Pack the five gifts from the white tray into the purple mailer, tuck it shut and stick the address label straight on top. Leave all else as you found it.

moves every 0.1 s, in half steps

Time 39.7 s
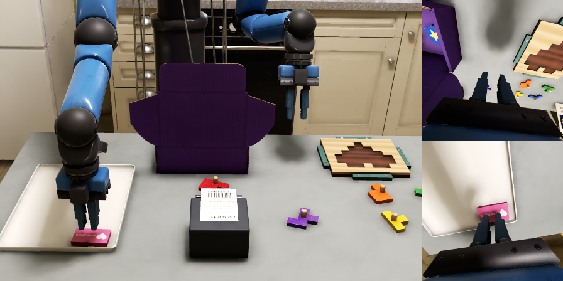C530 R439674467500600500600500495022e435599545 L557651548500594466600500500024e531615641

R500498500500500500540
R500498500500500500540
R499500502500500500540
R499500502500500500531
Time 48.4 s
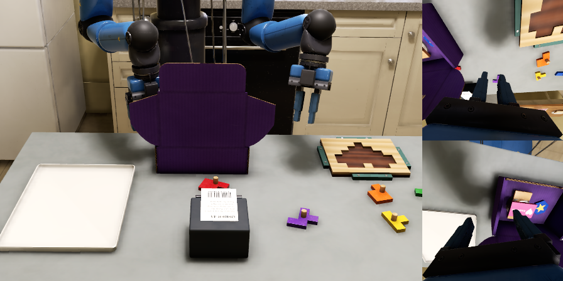C530 R462658550508599491593495537087e420614625 L559646534486592462591496458024e536618625

R403496481485450493500 L509488465496534499500
R417492464485450493500 L507488463494534498500
R432484441485450495500 L507488463494532498500
R446478423485450495500 L507488463494532498500
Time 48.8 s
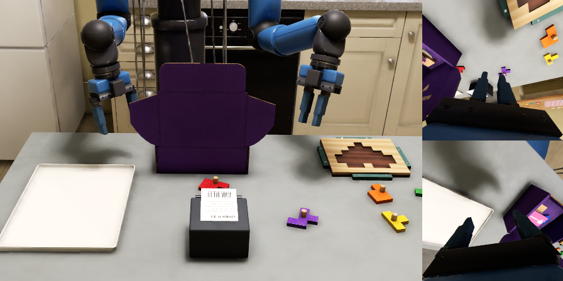C530 R444656543519597486572496569087e432614630 L561644526478590464577493437024e541618615

R462474407485450493500 L507488464494534498500
R475470396485452493500 L507488464495534496500
R487468391487452494500 L505488464497534497500
R498466393487450494500 L507488464496532499500
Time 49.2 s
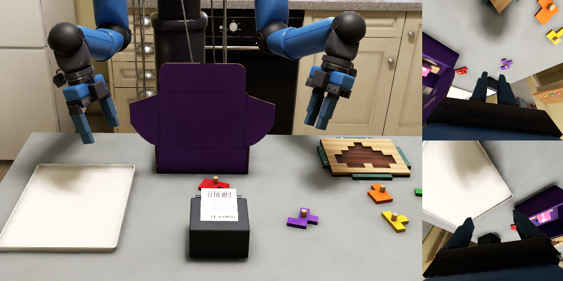C530 R438650521530594485541502591087e433618605 L562641518470590467558490419024e546616604

R508462394485450493500 L508488467494532498500
R518462395485452493500 L508488467494534498500
R525462397486452491500 L508486467494534498500
R530464403486454491500 L508486467494532498500
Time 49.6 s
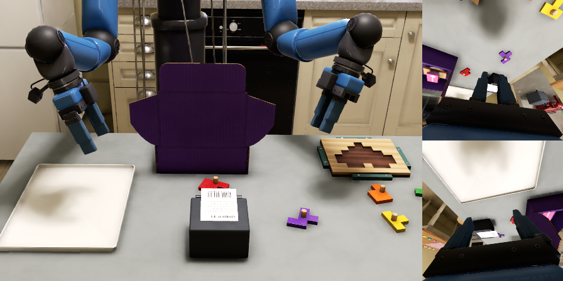C530 R441642498541591489505510599087e429615579 L564639511464589472535486407024e552613594

R528468416487462494500 L508488467496532499500
R521476439490472497500 L506490473496528499500
R509486469494486498500 L502494486496514499500
R502494494498496499500
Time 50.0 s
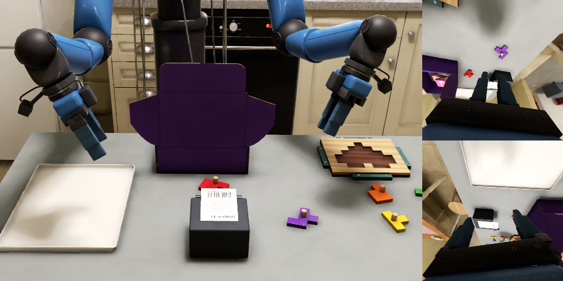C530 R446637484546589492483517597087e428610564 L565637504460589477517483403024e555610586

L499498504500500500500
hold
hold
B499501499
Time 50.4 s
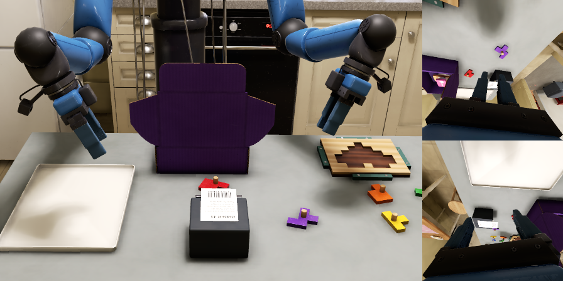C530 R446636484546589492483517597087e428610564 L565637505459589477517483403024e555610586

B492504494
B480510487
B468516479
B459521473
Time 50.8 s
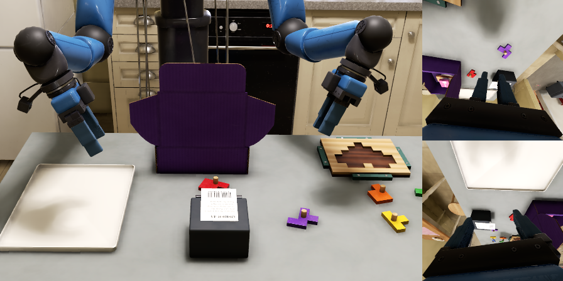C530 R443638492545589491487517598087e428610574 L563638508459589479513484402024e556610592

B454524469
B452525468
B455524469
B461521472
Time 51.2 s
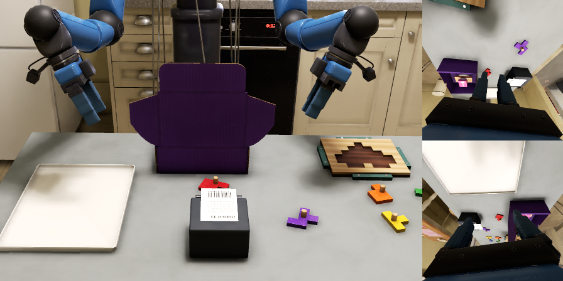C530 R438636521544589486496518598087e430610602 L559636526457588482504482402024e560610607

B470516478
B480510486
B491504494
hold
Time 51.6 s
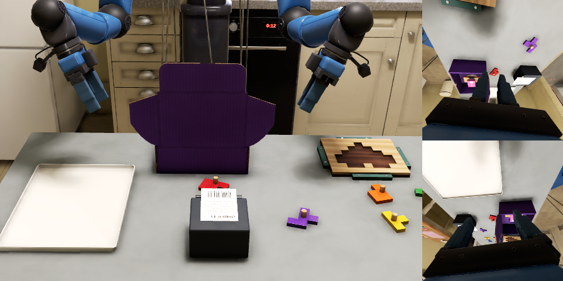C530 R436636534543589484501518598087e432610615 L557636533456588484499482402024e562610614

hold
hold
hold
hold
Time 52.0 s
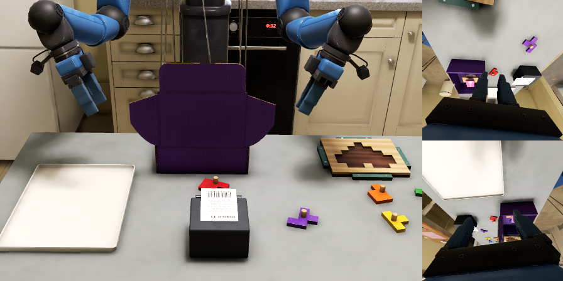C530 R435637532544589484501517599087e432610614 L556637531456589485499483401024e561610613

R503496505
hold
hold
hold
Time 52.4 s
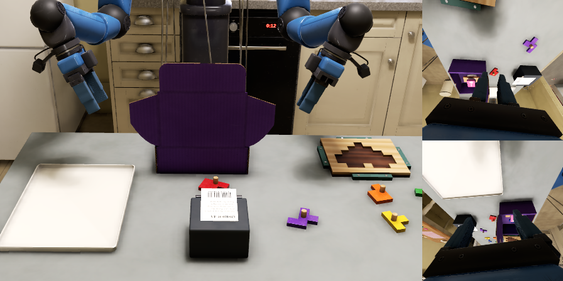C530 R436636533543589484501517598087e432610615 L557637532456588485499483402024e562610614

R528502498500500500460 L473500498
R559500499500500500460 L448500501
R573498500500500500460 L434500503
R575498500500500500460 L432498502
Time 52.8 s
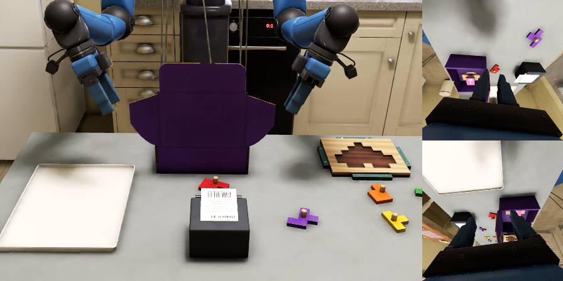C530 R446637532543589484501517598068e436611615 L547637532456589485499483401024e558611615

R569500500501500498460 L435498501
R561500498499500497470 L440500498
R557500499 L446500498
R550500501500500500500 L454500500
